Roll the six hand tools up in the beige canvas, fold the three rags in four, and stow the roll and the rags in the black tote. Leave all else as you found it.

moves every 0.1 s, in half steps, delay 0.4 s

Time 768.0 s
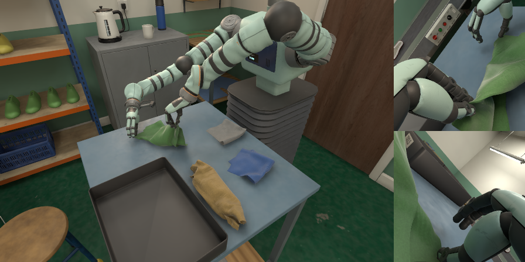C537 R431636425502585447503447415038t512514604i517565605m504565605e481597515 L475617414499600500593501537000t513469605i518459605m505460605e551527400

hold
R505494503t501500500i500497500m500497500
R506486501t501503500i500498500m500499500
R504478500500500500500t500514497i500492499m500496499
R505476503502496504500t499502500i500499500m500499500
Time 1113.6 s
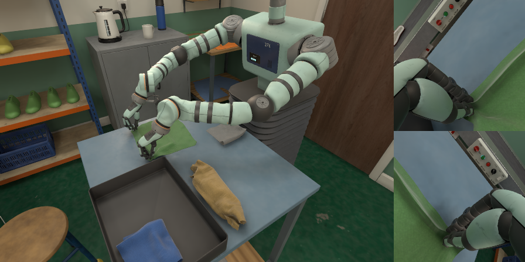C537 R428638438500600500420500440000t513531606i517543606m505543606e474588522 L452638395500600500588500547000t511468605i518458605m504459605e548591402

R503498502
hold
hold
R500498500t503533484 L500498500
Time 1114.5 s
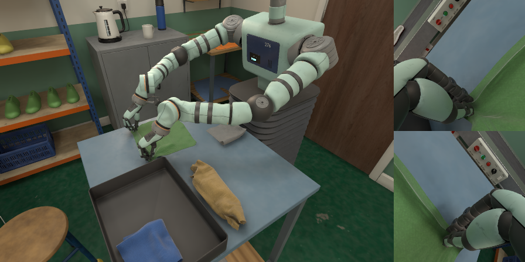C537 R427639438500600500420500440000t513531606i517543606m505543606e474588522 L452639395500600500588500547000t511468605i518458605m504459605e547592403

R498496499t500492500i500509499 L498496499t500507500m500494500
R498496499t500498500i500502500m500502500 L498496499i500498500m500497500
R497496498i500499500 L498496499
R497496498m500499500 L498496499
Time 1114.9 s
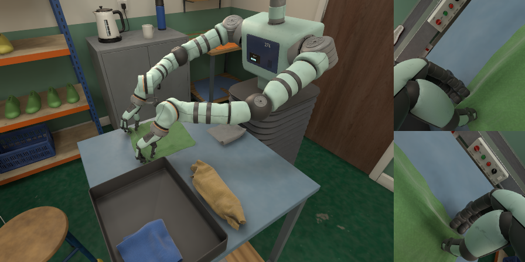C537 R426639437500600500420500440025t513522605i517558606m503560605e474588520 L451639394500600500588500547024t513479604i518442606m503442606e546591404

R499496497 L498496499i500501500
R499496497 L499496497
R498496499 L498496499
R498496499 L500496500
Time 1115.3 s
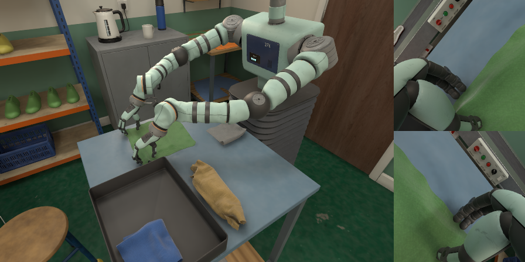C537 R425639436500600500420500440039t513514604i518565605m503565605e475588519 L449639394500600500588500547037t513485604i518435605m503436606e545590405

L502496501
hold
hold
hold
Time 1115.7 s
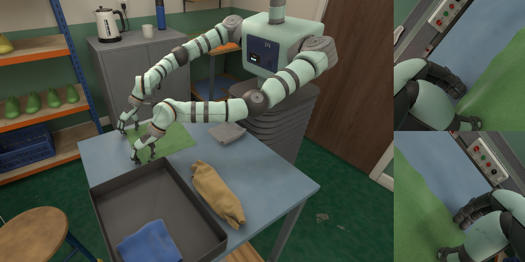C537 R424639436500600500420500440038t513514604i518565605m503564605e475587517 L448639393500600500588500547037t513486604i518436605m503436606e544589406

hold
hold
R503496502 L506494501
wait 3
R503488502 L503488502
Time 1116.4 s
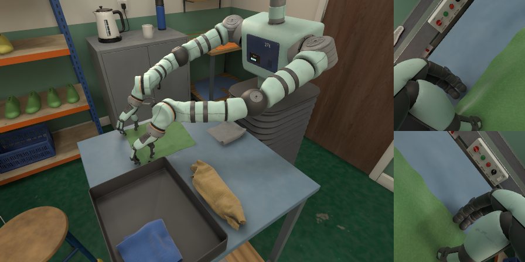C537 R424639435500600500420500440038t513514604i518565605m503564605e475587517 L448639393500600500588500547037t513486604i518436605m503436606e543588407

R503478502 L503480502
R503470502 L506472501
R505468503 L508468503
R508472505 L508470505
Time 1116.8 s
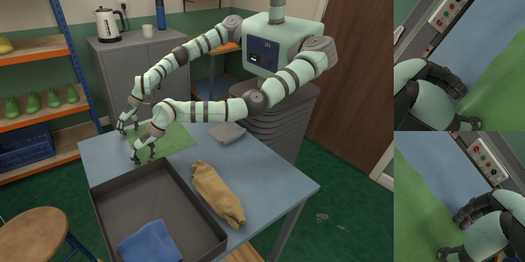C537 R424639435500600500420500440038t513514604i518565605m503564605e475587517 L448639393500600500588500547037t513486604i518436605m503436606e544589406

R514478508 L514476508
R524484518 L525484516
R535490524 L537490521
R541492528500502500500 L543492525e531518472
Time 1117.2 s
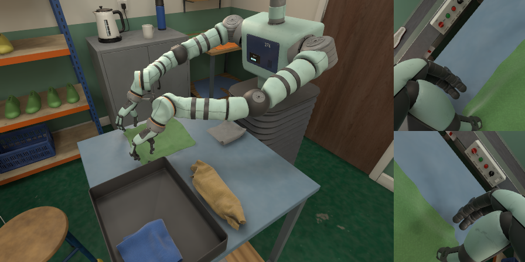C537 R424633436500600499420499440038t513514604i518565605m503564605e474585519 L449633393500600500588500547037t513486604i518436605m503436606e545587404

R545494533 L548494530
R545496533 L548496530
R545498530e496502533 L546498529
R541498528501502498500 L542498526
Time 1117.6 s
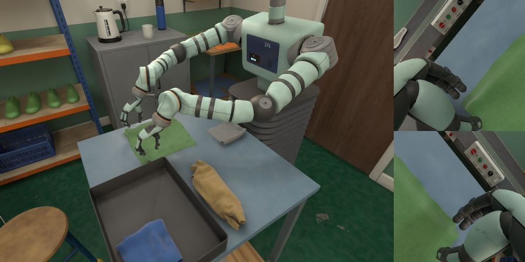C537 R431631440499600499420499440038t513514604i518564605m503564605e472586527 L455630397500600500588500547037t513486604i518436605m503436606e551591398

R535496524 L536496522
R526496519 L527496517
R519496512 L519498512
hold
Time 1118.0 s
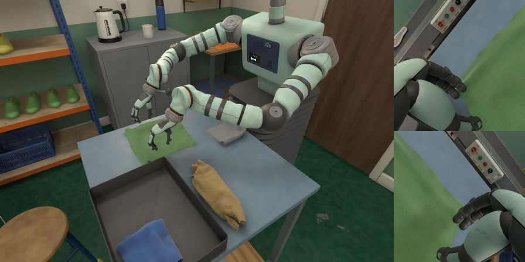C537 R439631446499600499420499441038t513514604i518564605m503564605e471588534 L464630403499600500588501547037t513486604i518436605m503436606e556595395

hold
L503496499
R503496502
hold
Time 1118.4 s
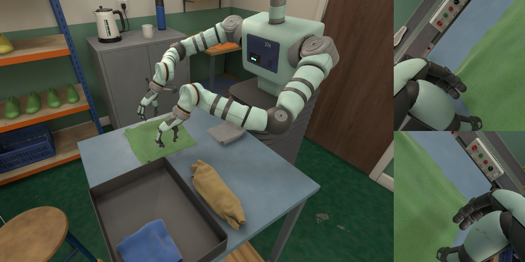C537 R444630450500600500419499441038t513514604i518564605m503564605e471588539 L469630406500600500588500547037t513486604i518436605m503436606e560598393

hold
hold
hold
R501498498
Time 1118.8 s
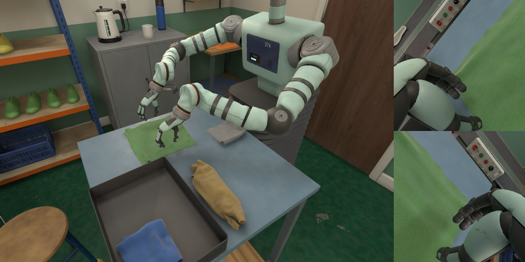C537 R444630450500600500419500441038t513514604i518564605m503564605e471588539 L469630406500600500588500547037t513486604i518436605m503436606e560598393

L499498502
hold
L502496501
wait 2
R498502499 L500504500
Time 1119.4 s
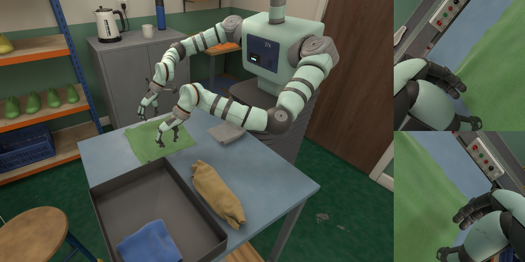C537 R444631450500600500419500441038t513514604i518564605m503564605e471588538 L469631406500600500588500547037t513486604i518436605m503436606e560597393

R494510499 L498510499
R492516497 L498516499
R492520497 L499520497
R494518499 L498518499
R496514500 L500514500
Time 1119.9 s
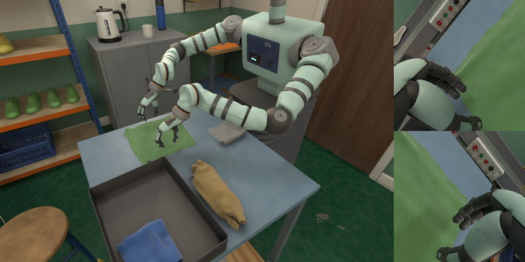C537 R444631450500600500419500441038t513514604i518564605m503564605e471588538 L469631406500600500588500547037t513486604i518436605m503436606e560598393

R498512499 L500512500
R502512501 L502512501
R502510501 L502510501
R502508501 L503508499
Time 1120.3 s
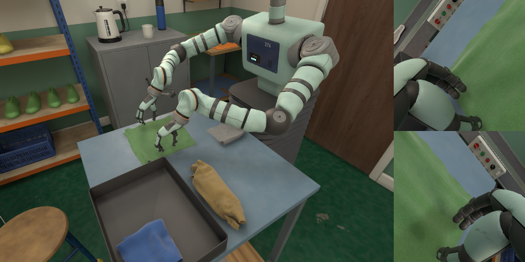C537 R442636449500600500419500441038t513514604i518564605m503564605e472590537 L468636405500600500588500547037t513486604i518436605m503436606e560599394

R502504501 L503504499
hold
R502502501
hold
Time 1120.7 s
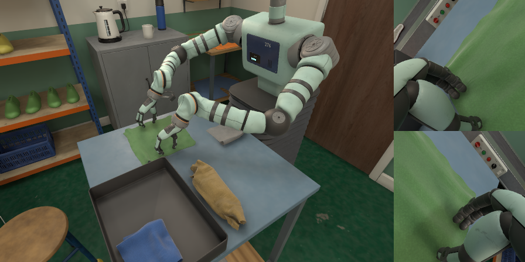C537 R441639449500600500419500441038t513514604i518564605m503564605e472592537 L467639405500600500588500547037t513486604i518436605m503436606e560600395

Rt500502500i500498500m500498500 Lt500497500i500503500m500503500
Rt500505500i500496500m500495500 Lt500495500i500505500m500505500
Ri500496500 Li500505500
Ri500496500m500496500 Lt500495500i500505500m500505500
Rt500505500i500496500m500496500 Lt500496500i500505500m500505500
R502502501i500496500m500496500 Lt500496500i500505500m500505500
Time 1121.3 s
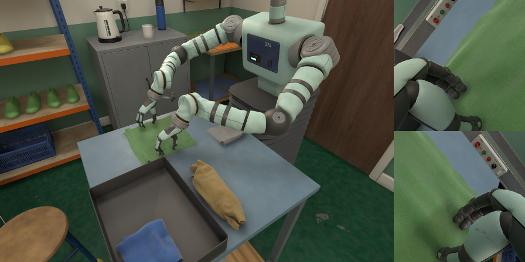C537 R441639449500600500419500441037t513515604i518564605m503564605e472592537 L468639405500600500588500547036t513485604i518437605m503436605e560601395

Rt500505500i500496500m500496500 Lt500495500i500506500m500505500
Rt500505500i500496500m500496500 Lt500495500i500506500m500505500
Rt500506500i500496500m500496500 Lt500495500i500506500m500505500
Rt500506500i500496500m500496500 Lt500495500i500506500m500505500
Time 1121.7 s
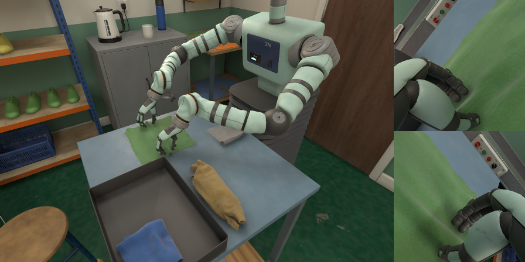C537 R441639449500600500419500441029t512517605i517559605m503558605e472592537 L468639405500600500588500547025t513481605i518443605m503442605e560601395

Rt501506499i500496500m500496500 Lt500494500i500506500m500505500
Rt501506499i500495500m500496500 Lt500494500i500507500m500505500
Rt501506500i500495500m500496500 Lt500494500i500507499m500505500
Rt500504500i500495500m500496500 Lt500494499i500507498m500505500
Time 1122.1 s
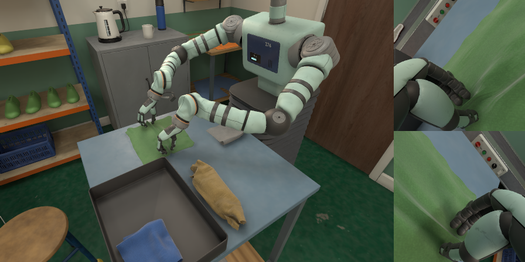C537 R441639449500600500419500441020t512521605i517554605m503553605e472592537 L468639405500600500588500547014t513476605i518450606m504449605e560601395

Rt500504500i500495500m500496500 Lt500493499m500505500
Rt500505500i500495500m500496500 Lm500505500
Rt500505500i500494499m500496500 Lt500493498i499503499m500502499
Rt500506500i500494499m500495500 Lt502482494i498511496m500506497
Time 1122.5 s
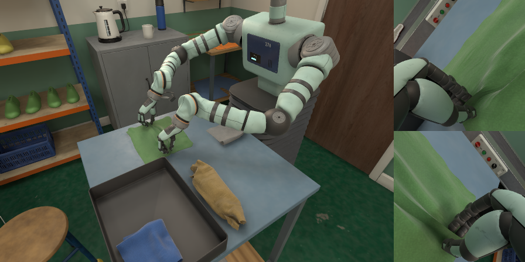C537 R441639449500600500419500441009t513527604i517549605m503548605e472592537 L468639405500600500588500547003t513471605i518457606m503455605e560601395

Rt500502499i500494498m500495500 Lt503472488i497517492m501509495
Rm500495500 Lt504470485i496519490m501510494
Rt501514495i499493497m500496497 Lt503469485i496519490m501511494
Rt502525491i498488495m501494496
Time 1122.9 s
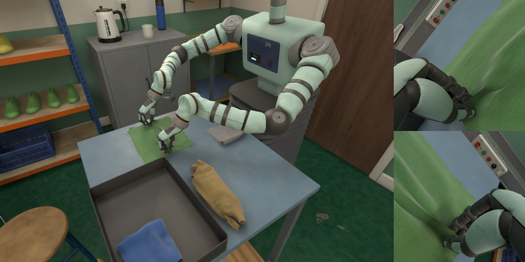C537 R441639449500600500419500441002t513529605i518544606m503544605e472592537 L468639405500600500588500547000t513470606i519458606m503458606e560600395

Rt504533485i498483491m501492494
Rm501491495
Li497520490m501509495
Ri497482491
